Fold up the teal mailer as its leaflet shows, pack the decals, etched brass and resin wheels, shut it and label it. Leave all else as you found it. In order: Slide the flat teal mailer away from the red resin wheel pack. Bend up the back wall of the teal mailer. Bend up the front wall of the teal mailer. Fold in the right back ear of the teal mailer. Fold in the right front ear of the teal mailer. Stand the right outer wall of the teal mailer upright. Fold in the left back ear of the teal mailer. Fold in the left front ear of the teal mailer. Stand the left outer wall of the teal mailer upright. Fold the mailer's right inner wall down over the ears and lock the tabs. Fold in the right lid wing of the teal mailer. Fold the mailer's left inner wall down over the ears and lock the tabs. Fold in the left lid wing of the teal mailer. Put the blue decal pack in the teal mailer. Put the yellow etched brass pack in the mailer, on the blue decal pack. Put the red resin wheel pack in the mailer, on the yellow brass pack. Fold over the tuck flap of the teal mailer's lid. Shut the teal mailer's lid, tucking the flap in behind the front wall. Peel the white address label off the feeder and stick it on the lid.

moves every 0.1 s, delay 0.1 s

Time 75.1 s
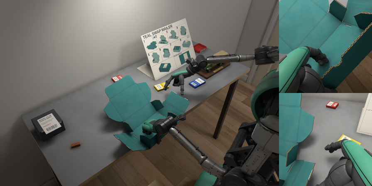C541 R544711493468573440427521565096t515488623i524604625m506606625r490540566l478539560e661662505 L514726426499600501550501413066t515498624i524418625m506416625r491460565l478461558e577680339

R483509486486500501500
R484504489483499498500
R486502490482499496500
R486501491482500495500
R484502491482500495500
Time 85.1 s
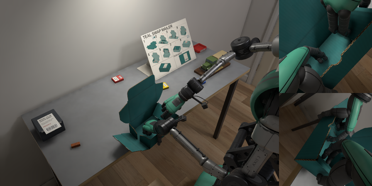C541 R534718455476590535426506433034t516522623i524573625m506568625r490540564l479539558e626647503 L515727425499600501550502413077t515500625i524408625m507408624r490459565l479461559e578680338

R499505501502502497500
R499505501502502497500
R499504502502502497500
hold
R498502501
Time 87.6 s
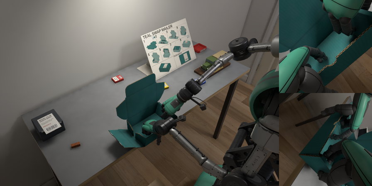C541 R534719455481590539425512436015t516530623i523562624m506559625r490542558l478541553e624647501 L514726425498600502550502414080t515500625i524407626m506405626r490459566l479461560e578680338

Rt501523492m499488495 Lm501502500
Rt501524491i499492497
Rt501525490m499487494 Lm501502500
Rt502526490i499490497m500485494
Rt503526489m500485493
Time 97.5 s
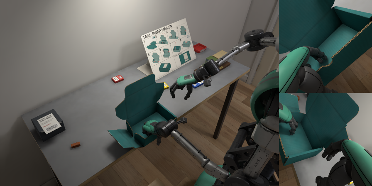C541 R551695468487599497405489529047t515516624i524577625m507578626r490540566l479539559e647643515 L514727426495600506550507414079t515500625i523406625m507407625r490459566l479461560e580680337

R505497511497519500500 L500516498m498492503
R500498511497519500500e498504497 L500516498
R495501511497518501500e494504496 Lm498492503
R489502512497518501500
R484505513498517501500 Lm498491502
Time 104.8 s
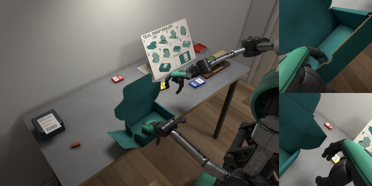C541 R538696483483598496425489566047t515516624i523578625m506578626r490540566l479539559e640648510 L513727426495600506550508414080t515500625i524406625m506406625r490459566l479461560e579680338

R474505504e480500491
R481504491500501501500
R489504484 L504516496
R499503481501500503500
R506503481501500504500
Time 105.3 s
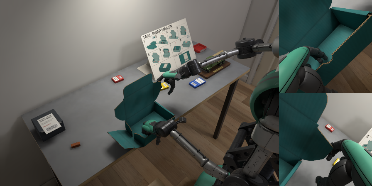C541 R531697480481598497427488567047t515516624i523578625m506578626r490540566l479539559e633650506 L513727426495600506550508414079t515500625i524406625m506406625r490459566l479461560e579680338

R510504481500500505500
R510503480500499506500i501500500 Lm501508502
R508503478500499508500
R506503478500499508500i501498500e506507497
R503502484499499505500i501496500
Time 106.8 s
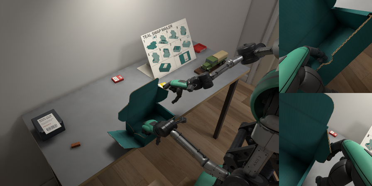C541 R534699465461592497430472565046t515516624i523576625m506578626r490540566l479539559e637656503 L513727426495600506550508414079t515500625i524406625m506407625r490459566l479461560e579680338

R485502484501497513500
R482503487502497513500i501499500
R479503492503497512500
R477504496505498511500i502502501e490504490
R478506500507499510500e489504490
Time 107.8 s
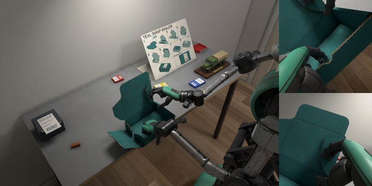C541 R515701463430571509443437553046t515516625i524578626m506575625r490540566l479539559e630663493 L513727426495600506550508414080t515500625i524406625m506406625r490459566l479461560e579680338

R496502502501500500500i499500500 Lm501507502
R505499495497500496500i499499500m500506501
R512496489493501492500
R517495486493502489500m500506501e504497506
R520495486494502487500e502496506
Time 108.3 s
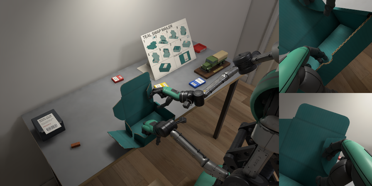C541 R520700459437578505438446558048t515516625i523578626m506580626r490540566l479539559e632663494 L513727426495600506550508414079t515500625i524406625m506406625r490459566l479461560e579680338

R522497486496502486500m500501500e501497504
R523498486497502485500m500498500e501499502
R525498486498502485500m500497500e501499502
R527498486498501485500e501499502
R528497486497500485500e502499502
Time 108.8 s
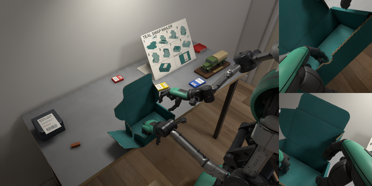C541 R534699451458591503429466562047t515516624i523578626m506578626r490540566l479539559e632662495 L513727426495600506550508414079t515500625i524406625m506406625r490459566l479461560e579680338

R525497487497499487500e501499502
R515499492498499492500e501500501
R505501497500499496500
hold
hold
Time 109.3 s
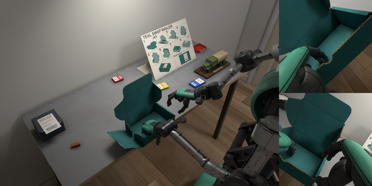C541 R540698448467594500426474562047t515516624i523578626m506578626r490540566l479539559e633662496 L513727426495600506550508414079t515500625i524406625m506406625r490459566l479461560e579680338

L504506496
L505495495
L504485496m501508501
L500474498497501497500t500498500i499503500m500502499
L496465499498502498500t500496500i499505500m499500498
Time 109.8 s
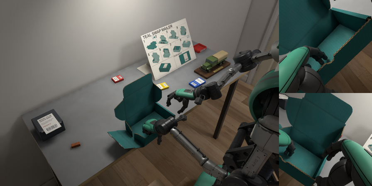C541 R540698448467595500426474562047t515516624i523578626m506578626r490540566l479539559e633662496 L514721425499600502550502413076t515500625i524407625m507412627r490459566l479461560e577679337

R500500499500499499500 L493462499498503498500i500505500m499502499
R496500495501495495500 L487461495498504499500t500496500i500505500m500503499
R491501490503490491500 L481463489499504499500t500496500
R489501486503486489500 L475469480499505499500t500496500
R489501486503485489500 L472475473499506499500t500495500i500503500m500503500
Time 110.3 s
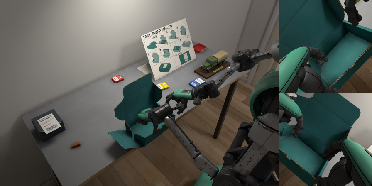C541 R537699444480598499414483549047t515516624i523578626m506578626r490540566l479539559e628659495 L505702419500600499543499410065t515493625i524414625m507414625r490459566l479461560e567674335

R489500487503486489500 L470480468500506499500t500499500i500501500m499500500e484487491
R486502490503487490500 L468483466500506500500t500496500i500503500m500502500e486487491
R479505495502488491500 L466487465500505500500t500501500i500499500m500499500e485486493
R472508502502489492500 L463490466500505500500e483485496
R468515508501491494500 L460495468500504500500
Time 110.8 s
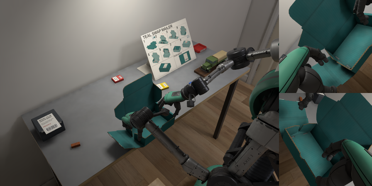C541 R529701441496600501405495530047t515516624i523578626m506578626r490540566l479539559e618654491 L489695403501600499534499406062t515492625i524415625m506415625r490459566l479461560e558667331

R467522512499493496500 L458498470500503500500
R473529513499495498500 L458499471500503500500
R481535511499497499500 L461500473
R491538507e497506488 L476500483499502501500
R497536504500500500500e499507489 L491500494
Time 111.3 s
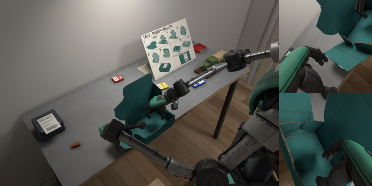C541 R516718447501600500402501522047t515516624i523578626m506578626r490540566l479539559e614654484 L469694390501600499529499404063t515492625i524414625m506414625r490459566l479461560e548660335

R500529502e500508491
R501523500e501508492
R501517500 L501500500
R501513500
R502512500
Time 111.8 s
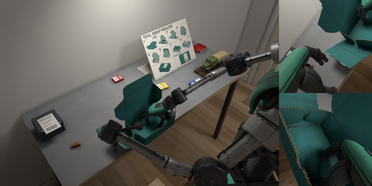C541 R516725447500600500402500522046t514515624i523577625m506577625r490540566l479539559e614657481 L470694390500600499529499404063t515492625i524414625m506414625r490459566l479461560e548659335

hold
Rt501500500i501501500
Rm501501500
R502512501t501501500i501502500
hold
Rm501502501
Ri501503501 L498500500
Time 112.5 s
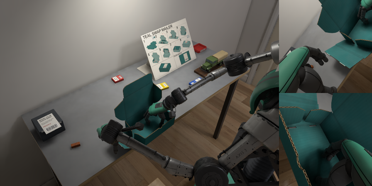C541 R516725447500600499402500522047t515515624i523577625m506577625r490540566l479539559e613657480 L470694390500600499529499404063t515492625i524414625m506414625r490459566l479461560e548659335

Rt501502501
Rm500503501
hold
hold
Rt502501500i502503500 L494520498502500497500
L490539496503500494500
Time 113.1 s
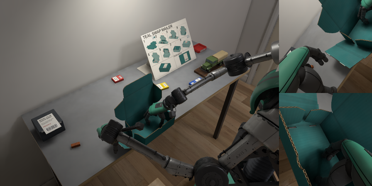C541 R516725447500600499402500522047t515516624i524577625m507578625r490540566l479539559e613657480 L469696389501600500529499404063t515492625i524414625m506414625r490459566l479461560e548660335

Ri502503500m500502501 L491548497503500492500
Ri501503500 L493542500503500493500
L499532505502501494500
Rt502502501 L505521509502502495500
Ri500502501 L509507513501505497500
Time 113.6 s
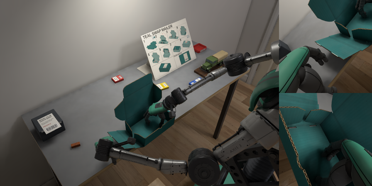C541 R516725447500600500402500522048t515515624i525579625m506577625r490540566l479539559e613657480 L469715391514599504527500404063t515492625i524414625m506414625r490459566l479461560e545660344

L512496514500507500500
Ri499501501m500503502 L512486516499510502500
Ri499501500 L513481516499512503500
Rt503502500m500503501 L512479516500514505500
Ri499500500 L512482516501516507500
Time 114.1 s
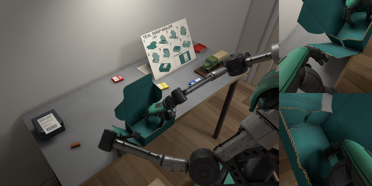C541 R516725447500600499402500521048t514516625i524579626m506578625r490540566l479539559e613657480 L476707398510600502510501400063t515492625i524414625m506414625r490459566l479461560e547661343

L512486516502517508500
L512490516503517509500
Rt504502500 L511494516503517509500
Ri500499500m501503501 L511496517504517509500
L511499517505517508500
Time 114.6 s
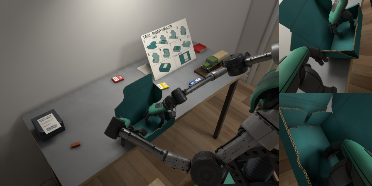C541 R516725447500600499402500521048t514515624i524579626m506578625r490540566l479539559e613657480 L482702406494600506479505402063t515492625i523414625m506414625r490459566l479461560e548663343

Rt504503500i499498500 L511501516505517508500
Rt504503500 L510503516505517508500
L509504516504517509500
Ri499498499 L509507516504517509500
L510508515504517509500
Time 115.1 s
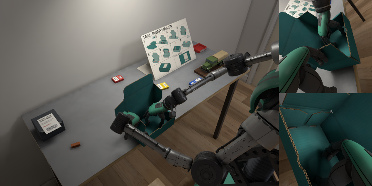C541 R516725447500600500402500521048t514515624i524579626m507578625r490540566l479539559e613657481 L487703415483597518449507414063t515492625i523415625m506415625r490459566l479461560e550665344

Rt505504500i500498499 L510511515504516509500i501499500
L510514515503514509500
Ri501501500 L509518513503511509500i502495500
Ri500501501 L509520512502509507500i502493500
Ri500501501 L508523510501506505500i502492500
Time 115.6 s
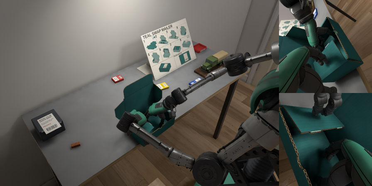C541 R516725447500600500402500521048t515516624i524578625m507579625r490540566l479539559e613657480 L493709422473592530430503429062t515493625i524416625m506414625r490459566l479461560e553668345

L505523508501503503500t500498500i501503500m500503500
L501516505t500496500i500505500m500505500
L499509502t500496500i499506500m500505500
Rt505504501m499501502 L498506501t500496500i499506500m500505500
L498506501t500496500i499501500m500505500
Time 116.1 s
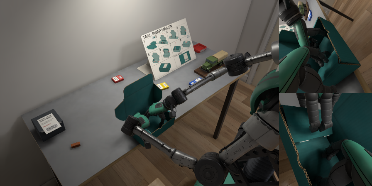C541 R516725447500600500402500521047t515516624i524578625m507579625r490540566l479539559e613657480 L495715424472591532428502431056t515489625i524417625m506420625r490459566l479461560e554670347

L497506501t500496500m500505500
L497505500t500496500i500499500m500505500
L497505500499500500500t500496500m500505500
Rt506504500m499501501 L497506500498499501500t500496500m500499500
L497506499497498502500t500496500m500499500
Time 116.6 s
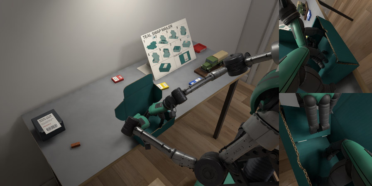C541 R516725447500600500402500521047t514516625i524578626m506578626r490540566l479539559e613657480 L495717425471591531428501431047t516483625i524417625m506425625r490459566l479461560e554670347

L497506499497498502500t499496500
L497506499497498502500t499496500
Rt506503499m500500501 L497506499497498502500t500496500
L497506499497498502500t500496500
L497505499497498503500t500496500
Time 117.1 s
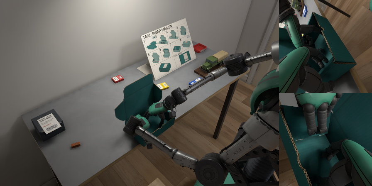C541 R516725447500600500402500521047t516516624i524577625m506578625r490540566l479539559e613657480 L494719424467591526430495428043t515477625i524417625m506423625r490459566l479461560e555670346

L497505499497498503500t500496500m501500500
Rm500500501 L497504500497498503500t500496500m501500500
L497504500497498502500t500496500m500501500
L497504500498499502500t500496500m499500500
Rt502502501i500501500 L498504499498499501500t500496500
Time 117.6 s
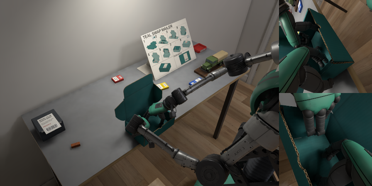C541 R516725447499600500402499521046t518517624i524577625m506578625r490540566l479539559e614657480 L493721424462590521433489427037t515472625i524417625m506421625r490459566l479461560e556671346

Rt501501501 L498503500t500496500
Lt500497500
Rt500501501 L498502501500500500500t500496500m501500500
Lt500496500
Rt499500500 Lt500496500
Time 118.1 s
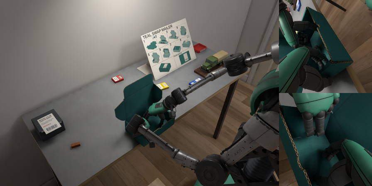C541 R516725447500600499402500521046t517517625i524578625m506578625r490540566l479539559e613657480 L493721423461590520433488426032t515466625i524417625m506420625r490459566l479461560e556671346

L499501500t500498499
Rt498499500 Lt501488496i500508500m500507499r500500499l500500499
Lt503475489i499515499m499514497r500500497l500500497
Lt504466482i498520497m499519494
Rt498499500 Lm499515495r500500497l501500497
Rt497499500 Lt505467483i499514497m500515495r500500497l501499498
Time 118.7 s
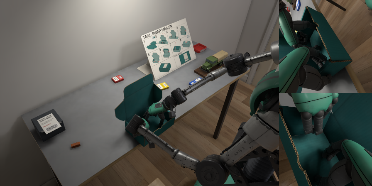C541 R516725447500600500402500522046t517516624i523578625m506577625r490540566l479539559e613657480 L493721423461590520434487426020t515461623i523426625m506427624r490459563l479461557e556671345

Rm500501501 Ll501499498
L501499502502501498500r500500497l500500498
Rt497500500m501502501 L500498502504503495500m500512496l500500498
Ri501501500 L500497502506505493500t504470483i499511497m500513496r499500497l500500498
L499496503507505492500t503473485i499510498m499512496l500499498
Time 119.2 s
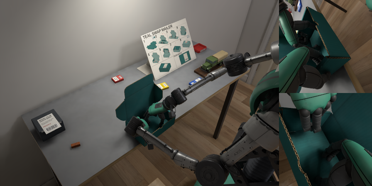C541 R516725447500600500402500522048t513514624i523577625m506576625r490540566l479539559e613657480 L492721422465591523431492428005t516453621i523433624m506433623r491460559l479460554e555670347

Rm501504501 L499495503508505492500i499509498m499512496r500499498l500499498
Rt501504501 L499494502508505492500t503474486
Rt502504501m500504501 L499494502506504494500t503473485i499510497m500513495r500499499l500499499
Rt502505501i500502501 L499494503504502496500m500514494r499499499
Rm500505501 Lt502473485i499511497
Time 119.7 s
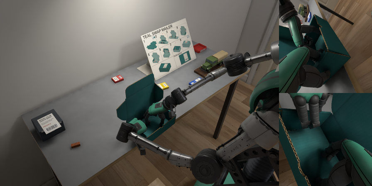C541 R516725447500600499402501522048t513513625i524577625m506577625r490540566l479539559e613657480 L492721422479591535426509433004t516452622i523434624m507433624r490458557l478459551e552669350

Rt503506500 Lm499515494r500499499
L500495504501500500500r500499499
Rt504507499i501503500
hold
Rt504507499 L500496503498500498500
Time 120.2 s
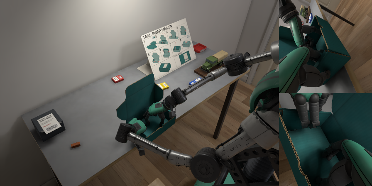C541 R516725447500600499402500522049t513514624i524578625m507579625r490540566l479539559e614657481 L492721422479591535426509433004t516452622i523434625m507434625r490457556l478458551e552669350

Rt505507500 L499496504493499496500
Rt503506500i500499501m500500501 L499496505490499494500
Rt502509500i500497500m500497500r500500498l500500498 L499497505489499493500
Rt502512499i499495500m500495500r500500497 L499498504488498493500
Rl501500497 L499499504487498493500
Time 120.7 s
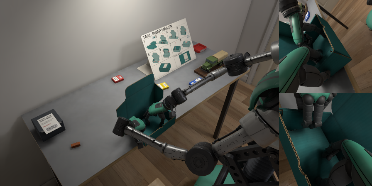C541 R516725447500600499402500522049t513514624i524577625m507578625r490540564l479539558e613657480 L492721422487597519428504431004t516453623i523434624m507434624r490457556l478458551e547665356

Rt502511499r500500497 L498501504487498493500
Rt502508500i500497500r500500497l501501498 L498502504487498493500
Rt502504500l500500498 L498503504489499494500
Rt501501500i500498500m500501500r500500497l500501498 L498504502493499496500
Rt501499500m500502500r499501499 Lt503469482i500508497m499512494
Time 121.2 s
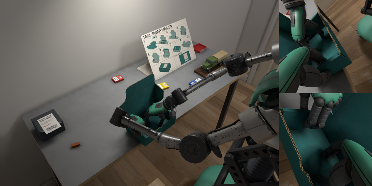C541 R516725447500600499402500522041t514520624i523578626m507574625r491540561l479540555e613657480 L493720422493600502429497430004t515455623i523436624m506435624r490457555l478458551e543660363

Ri500498500l500501501 L498504501
Rt501499501r500501502l500500502
Rt501498501i500499500m500501500r500500502 L498502501t501484493i499504499m500506498
Rr500500502l500499502 L498498501t500501500i499500500m501500500
Rm500501500r500499502l500499502 L498497502i499499500m500499500
L498497502t500501500i500499500m500499500
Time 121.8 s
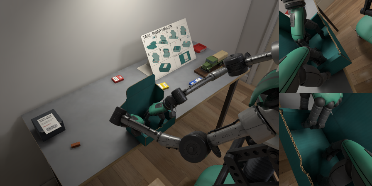C541 R516725447500600499402500522043t514519624i523577625m507576625r490541562l479540556e613657480 L493720422494600501429496430007t515456624i523435624m507434625r490457555l478458551e543660363

Lt500501500i500498500m500498500r500500499
Rr500500501 Lt500502500i500497500m500497500
Rl501500501 L500494500501498499500t500515500i500491501m500491500r500501502l501502502
L501484500502496498500t500524500i501485501m500486500r500502506l501502503
L501477500504494497500t500523501i501485501m500487501l501502506
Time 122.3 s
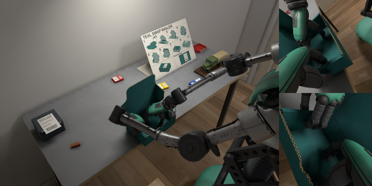C541 R516725447500600499402500522043t514518624i523577625m507576625r490540564l479539558e613657480 L493717423496600501431498428021t515464624i523428625m506428625r490458556l478459552e543660362

L502474500504493497500t500515500i501491500m500493500l500501504
L501476499504491497500i500498500m500499500r500501505
L498479497503489497500i500502500m500503500r500500505l500500502
L494484494503487497500i500504500m500504500r500500504
L491489492502485497500i500504500l501500502
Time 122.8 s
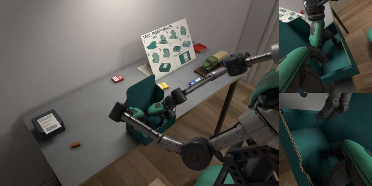C541 R516725447500600499402500522043t514519624i523577625m507577625r490540564l479539558e613657480 L493704422500600508445506417049t515483624i524419625m506421625r490460565l478461558e545662355

L489492490501483496500i500504500l501500502
L488493490501482496500
L487494489501481497500i500501500l500500501
L487495488500481497500
L487494488500481497500
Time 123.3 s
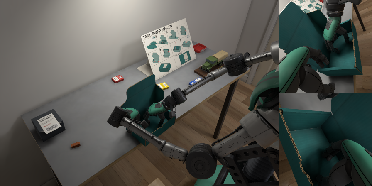C541 R516725447500600499402500522043t514519624i523577625m507577625r490540564l479539558e613657480 L488700417502600509472510405047t515484624i524422625m506422625r490460566l479461560e547664348

L487494489500481497500
L487494489501481497500
L487494489501482497500
L487495489500482497500
L487495489500481497500
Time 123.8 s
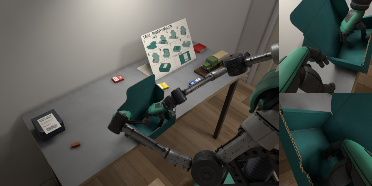C541 R516725447500600499402500522043t514519624i523577625m507577625r490540564l479539558e613657480 L482697411505599511506511401047t515484624i524422625m506422625r490460566l479461560e550665343

L487496492501481497500
L487497496501481497500
L487498502501482497500
L487501508501482497500
L486503513501483497500
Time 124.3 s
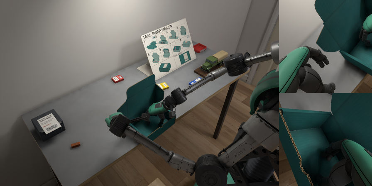C541 R516725447500600499402500522043t514519624i523577625m507577625r490540564l479539558e613657480 L475695410506599515542511410047t515484624i524422625m506422625r490460566l479461560e552666342

L484504518501484498500
L482505522501487499500
L483506525500491499500
L489506526500494499500
L497505525
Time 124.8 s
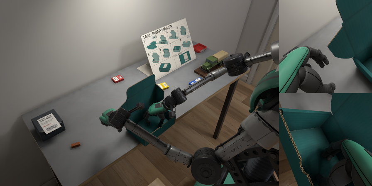C541 R516725447500600499402500522043t514518624i523577625m507577625r490540564l479539558e613657480 L468697421506598517560510421047t515484624i524422625m506422625r490460566l479461560e549666352

L506505519501498501500
L512503510
L516504501502500500500
L517504494503500500500
L517504489505501500500
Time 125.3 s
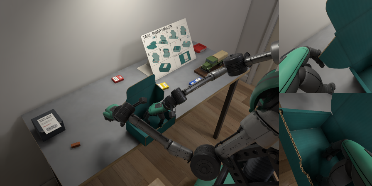C541 R516725447500600499402500522043t514518624i523577625m507577625r490540564l479539558e613657480 L474699425505598519561512422047t515484624i524422625m506422625r490460566l479461560e554670350

L518504488506501500500
L518504489507501499500
L520504491508501499500i500502500
L516503494507501499500
L509502497i501504499
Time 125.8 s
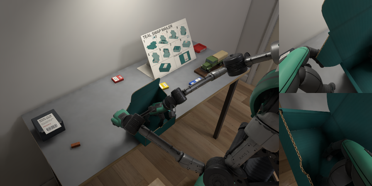C541 R516725447500600499402500522043t514518624i523577625m507577625r490540564l479539558e613657480 L484700420505595531561522423048t515484624i523419626m506422625r490460566l479461560e564675342

L502500500501501499500i501505499
L499500501
Li501505500
L500500501
L506501504505501500500
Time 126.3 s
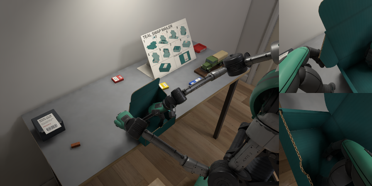C541 R516725447500600499402500521043t514518624i523577625m507577625r490540564l479539558e613657480 L485700420506594532560523423047t515484624i524421625m506422625r490460566l479461560e564675341

L513502507510503499500i500504500
L516502510513503499500
L514502513513503500500
L511503517512503501500
L508504519511503502500i501500500
